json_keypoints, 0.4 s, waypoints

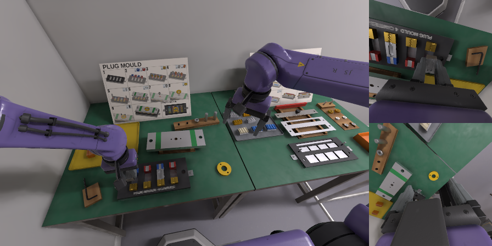R 419 -255 220, 0 0 -100, -65 -76 0, 94. L 376 145 77, 0 1 -100, -3 100 1, 26. Base. Camera 127 -14 595, 66 -11 -74, -17 -99 0
{"right": {"points": [419.0, -254.8, 340.5, 456.2, -211.4, 220.5, 382.5, -298.4, 220.4]}, "left": {"points": [376.0, 144.7, 197.4, 375.6, 168.1, 77.6, 377.0, 122.5, 77.3]}, "base": [0.0, 0.0, 0.000]}

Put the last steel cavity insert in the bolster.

{"right": {"points": [419.4, -254.6, 340.6, 456.7, -211.2, 220.8, 383.0, -298.2, 220.5]}, "left": {"points": [369.5, 139.2, 195.5, 370.2, 149.1, 75.5, 370.1, 128.7, 75.6]}, "base": [0.1, 0.0, 0.000]}
